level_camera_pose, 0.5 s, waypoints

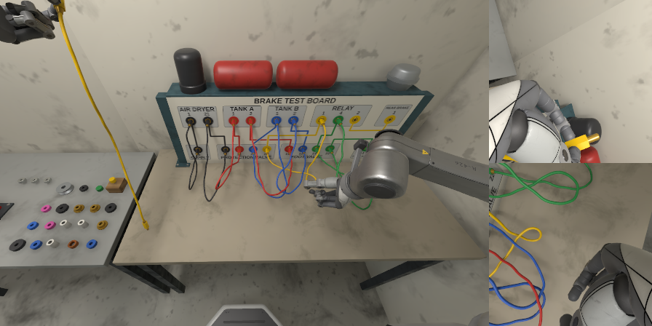R 197 481 334, -71 56 43, 62 78 0, 9, tips 17 33 122, 18 69 124, 7 47 80, -11 44 71. L -323 53 426, 75 9 65, 55 -65 -53, 1, tips 18 -38 122, 19 -62 123, 7 -48 68, -11 -47 60. Base. Head -1 47. Camera 703, 0 73 68, 100 0 0
R549620333429556543562578500009t500500500i500500500m500500500r500500500 L419513357575509565555435447001t500500500i500500500m500500500r500500500 B500500500 E500500

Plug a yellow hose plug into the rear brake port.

L419513357575509565555435447000t503480492i504520488
